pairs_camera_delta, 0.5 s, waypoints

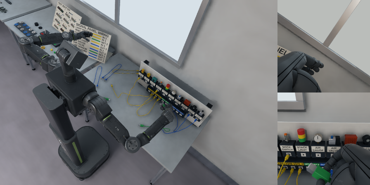R 186 107 1360, -44 0 90, 84 -36 42, 4, tips 15 26 90, 15 49 92, 6 38 53, -9 37 47, -18 36 43. L -420 -478 1557, 92 32 23, -12 78 -61, 81, tips 13 10 103, 18 -89 104, 3 -90 105, -11 -90 102, -24 -88 86. Base. Camera 1390, 13 -60 -79

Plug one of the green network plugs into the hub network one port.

R: position x=-1 y=-49 z=+88 rotation rx=-4.6 ry=+16.6 rz=+19.0 grip=-4 thumb thumb_x=+1 thumb_y=+11 thumb_z=-5 index index_x=+2 index_y=-11 index_z=-7 middle middle_x=+0 middle_y=+0 middle_z=+1 ring ring_x=+0 ring_y=-1 ring_z=+0 little little_x=+1 little_y=+0 little_z=+0 | L: position x=+0 y=+0 z=+0 rotation rx=-0.3 ry=+0.2 rz=+0.4 thumb thumb_x=+0 thumb_y=+0 thumb_z=+0 | base forward=+0 left=+0 turn_left=+0.0
